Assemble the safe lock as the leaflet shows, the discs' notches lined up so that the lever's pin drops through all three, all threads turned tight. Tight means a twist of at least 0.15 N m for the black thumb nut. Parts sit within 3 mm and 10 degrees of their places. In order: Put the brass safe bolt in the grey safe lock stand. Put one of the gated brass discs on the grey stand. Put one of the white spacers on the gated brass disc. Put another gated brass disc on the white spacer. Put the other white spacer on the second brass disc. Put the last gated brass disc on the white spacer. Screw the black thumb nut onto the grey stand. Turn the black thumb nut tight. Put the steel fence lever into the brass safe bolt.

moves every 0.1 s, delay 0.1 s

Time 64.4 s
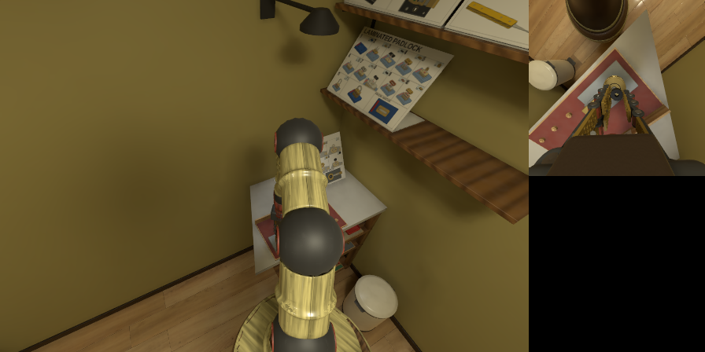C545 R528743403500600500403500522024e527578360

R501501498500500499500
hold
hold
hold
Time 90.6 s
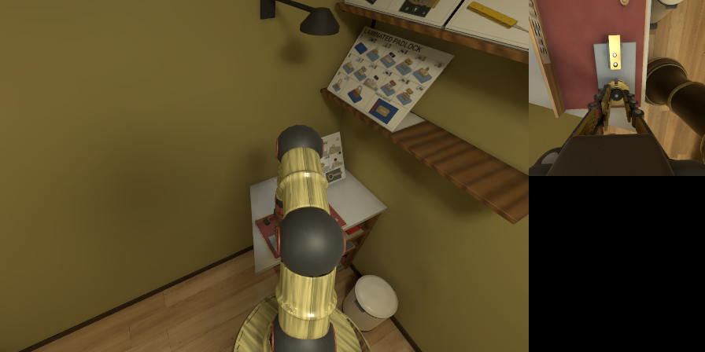C545 R529748402500600500545500410024e528582360

hold
hold
hold
hold
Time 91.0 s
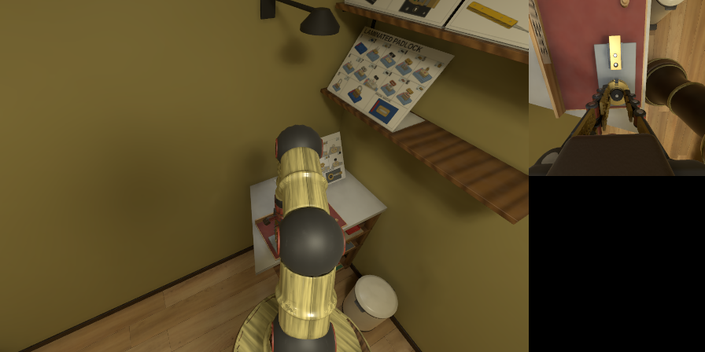C545 R529748402500600500545500410032e528582361

hold
hold
hold
R501493500
R504488503
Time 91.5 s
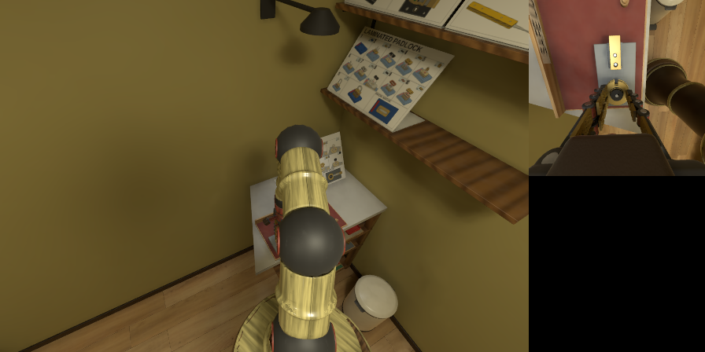C545 R529748402500600500545500410037e528582360

R512487513
R521489524500501501491
R528492533
R531495538500500500500
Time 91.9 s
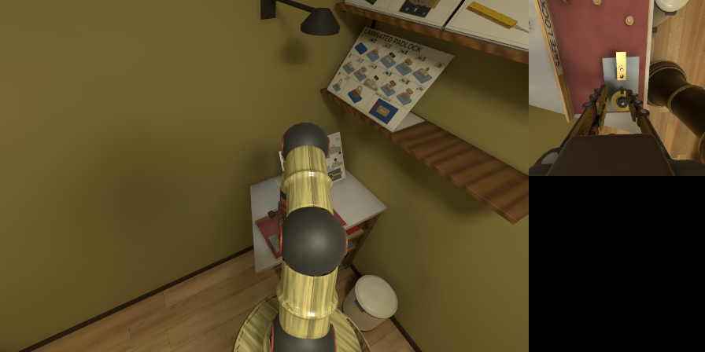C545 R536743411500600500544500410037e532581361

R532497539
R532497539
R531497538
R531498538
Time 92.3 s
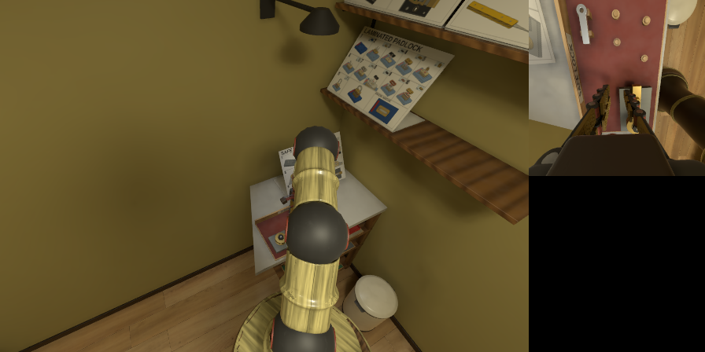C545 R549743427499600499544500410028e539587366

R532500538
R532501538
R530503535
R525505531
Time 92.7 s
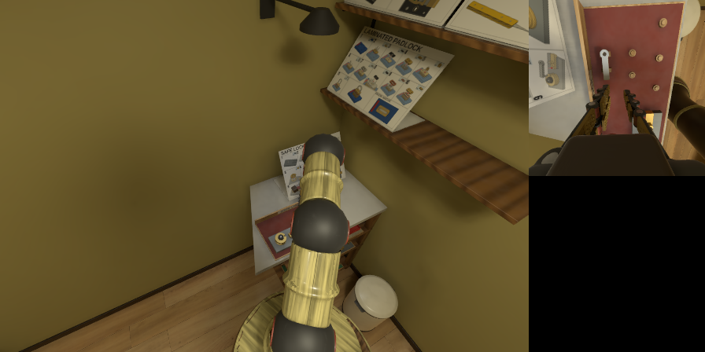C545 R563744445499600499544499410028e546597372

R518508521
R510508512
R504506504
R501503500
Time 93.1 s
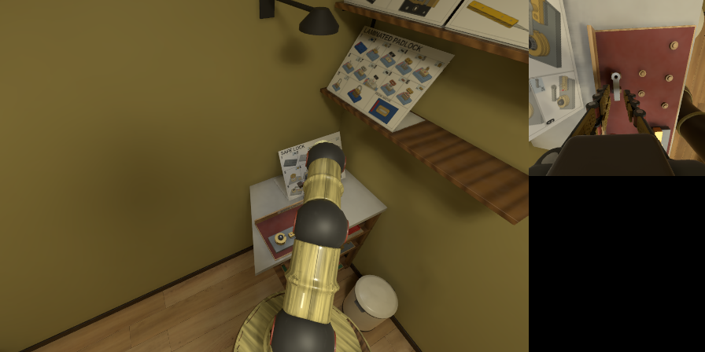C546 R570748453500600499544499410028e550608376

R500501498
R500500498
hold
hold
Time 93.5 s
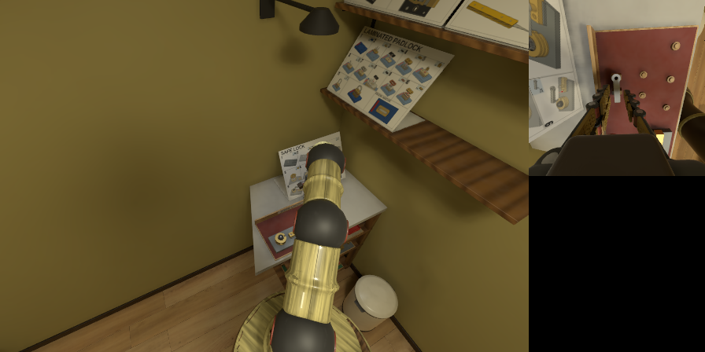C545 R570749453500600500544500410028e551609377

hold
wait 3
R500504499
R500509498
R500510498
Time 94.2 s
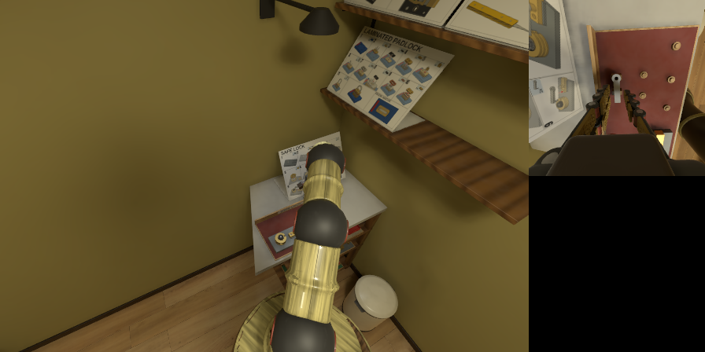C545 R570750453500600500544500410028e551610377

R500507498
R500504498
hold
hold
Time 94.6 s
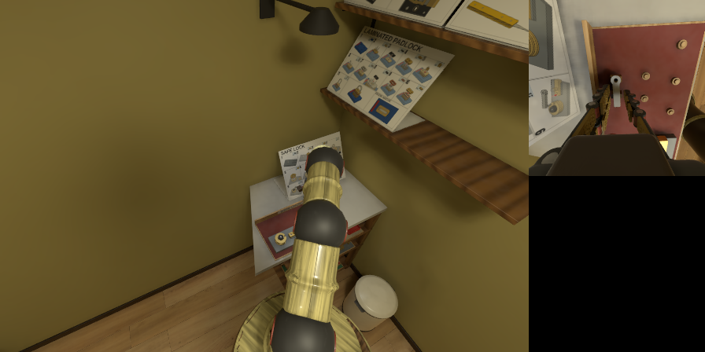C545 R570754453500600500544500410028e551613378

R500497498500500500472
hold
hold
hold
hold
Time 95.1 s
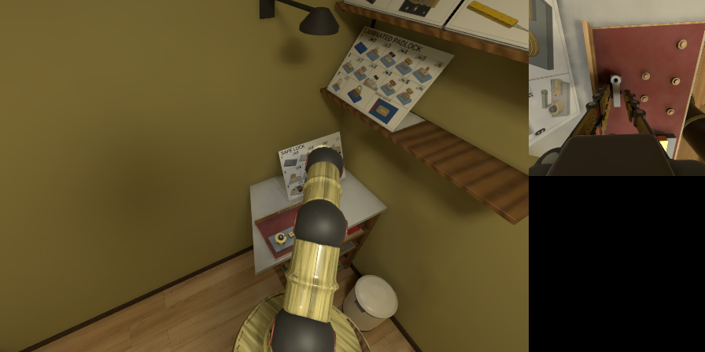C545 R570754453500600500544500410027e551613378

hold
hold
hold
hold
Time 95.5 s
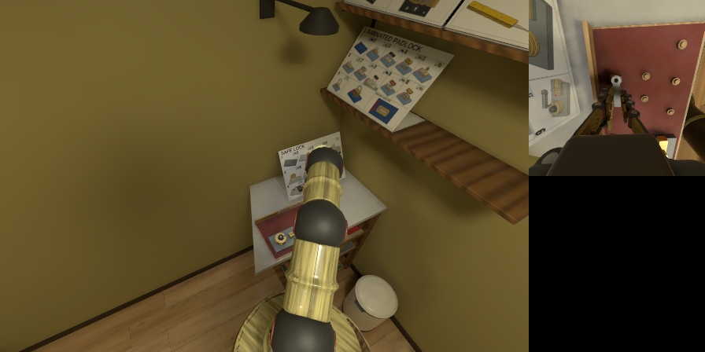C545 R570754453500600500544500410013e551613378

hold
R499490498
R497481495
R491471485
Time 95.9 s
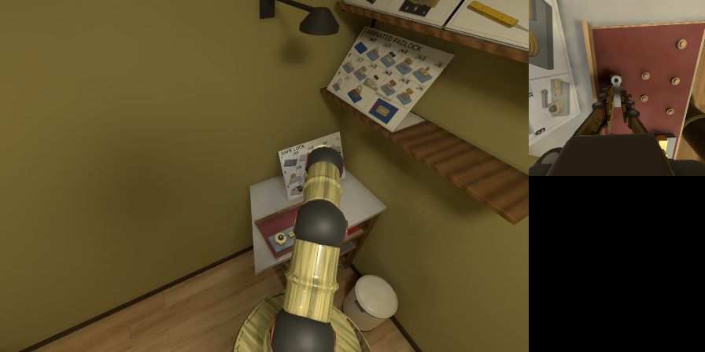C545 R570753453500600500544500410013e551612377

R483469472
R476474463
R472483457
R471492454
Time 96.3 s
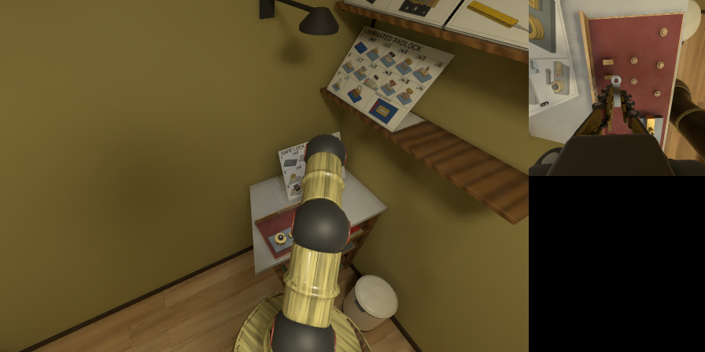C545 R563742443500600501544501410013e547596371

R471496454
R470499454
R471498455
R474499458
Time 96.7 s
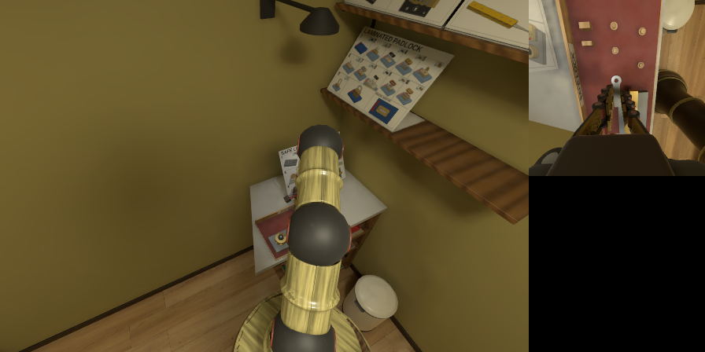C545 R550740424500600501544500410013e540584364

R478499465
R485500475
R491500485
R496501492
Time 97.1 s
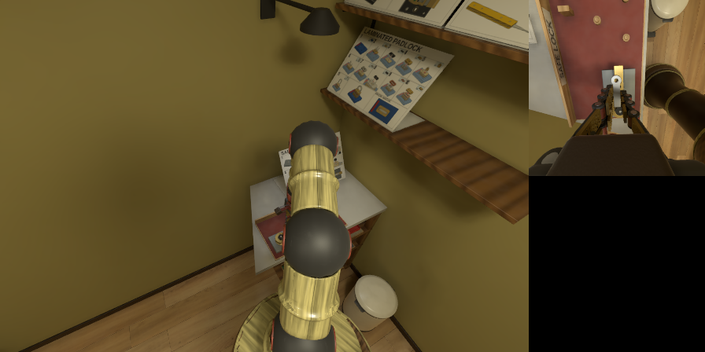C545 R541740409500600500544500410013e535579359

R498501496
hold
R500499498
hold
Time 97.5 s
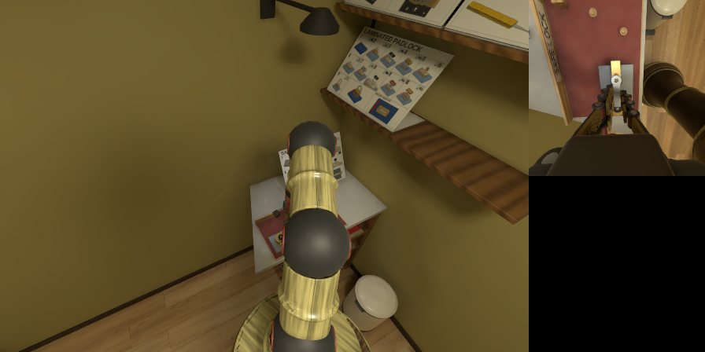C545 R539741407500600500544500410013e534579359

hold
hold
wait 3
R500501499
R500503500
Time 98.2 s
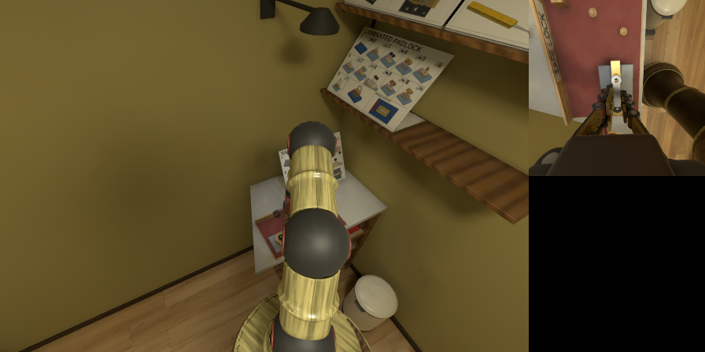C545 R539742407500600500544500410013e534579359

R500505500
R500506499
R500507498
R500507498
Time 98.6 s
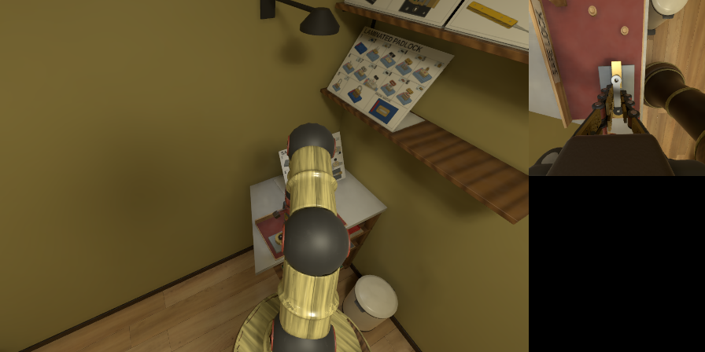C545 R539744407500600499544500410013e535581361

R500506499
R500505499
hold
R500499498
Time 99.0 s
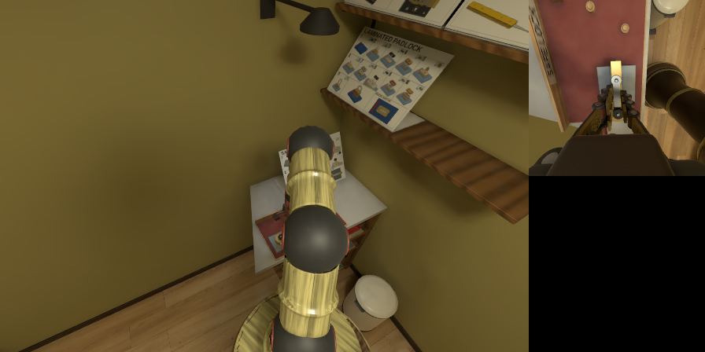C545 R539748407500600500544500410013e535584362

hold
hold
R500499498500500500512
hold
hold
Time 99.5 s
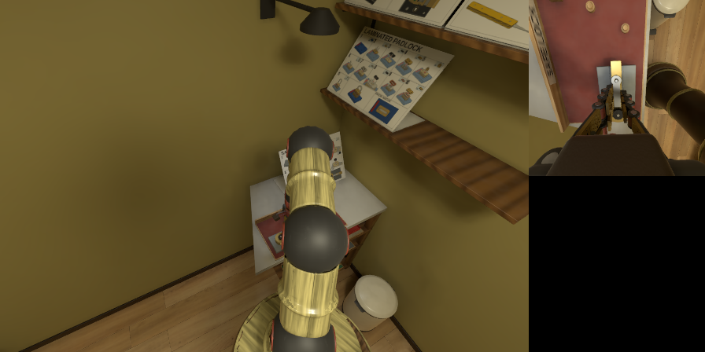C545 R539748407500600500544500410013e535584362

hold
hold
hold
hold
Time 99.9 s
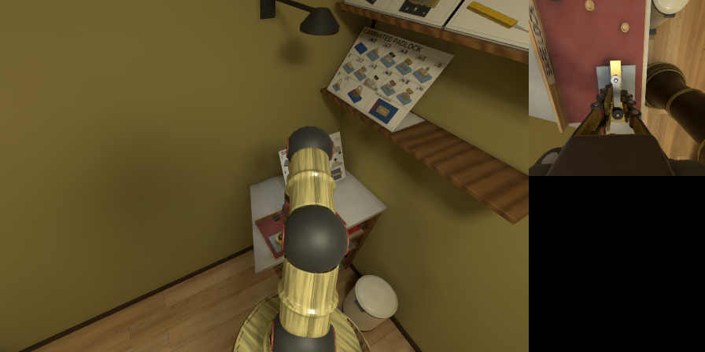C545 R539748407500600500544500410017e534584362

hold
R500493499500500500540
R500485499500500500540
R500473499501500500540
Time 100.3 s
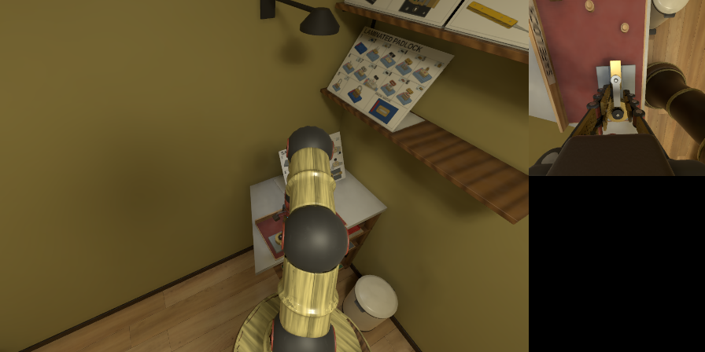C545 R539748407500600500544500410029e534584362

R500461499500500500534
R501459499
R501467498
R500479498
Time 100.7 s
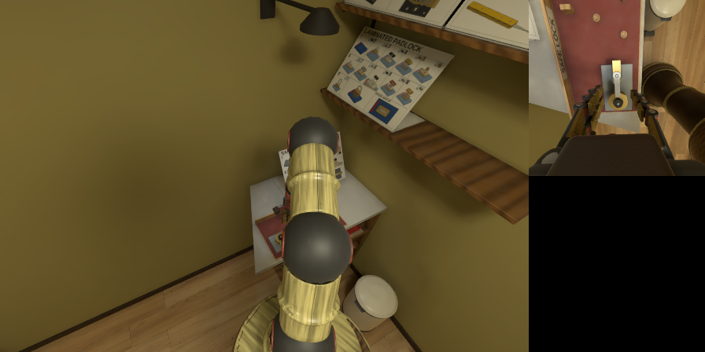C545 R539733408500600500544500410062e534573355

R500488500
R500493499
R500495499
hold
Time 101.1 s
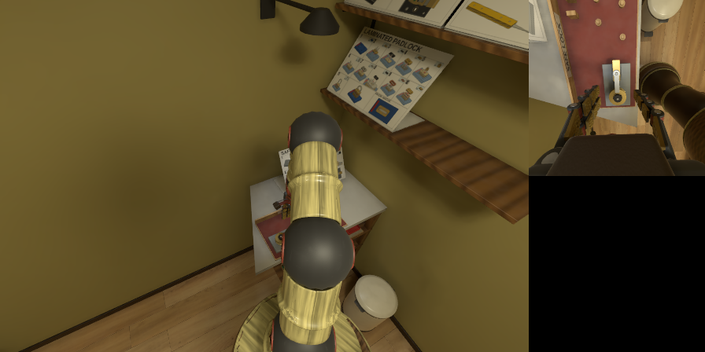C545 R539728408500600500544500410069e534569353

hold
hold
hold
hold
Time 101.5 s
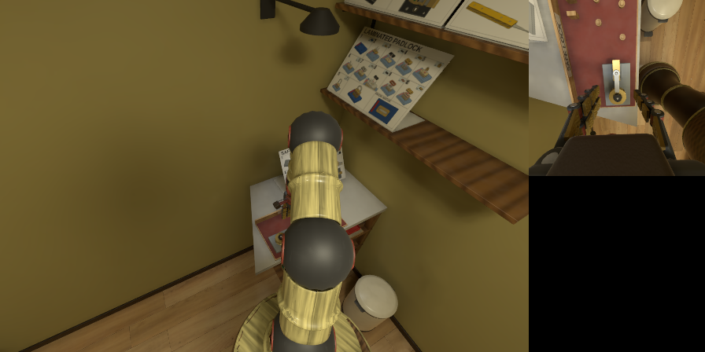C545 R539727408500600499544499410069e534569352

hold
hold
hold
hold
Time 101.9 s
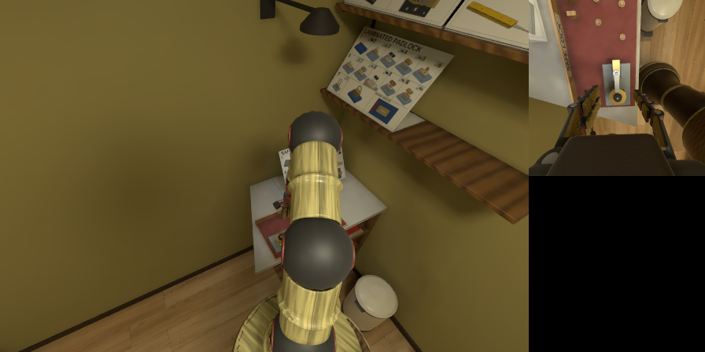C545 R539727408500600499544499410069e534569352

done
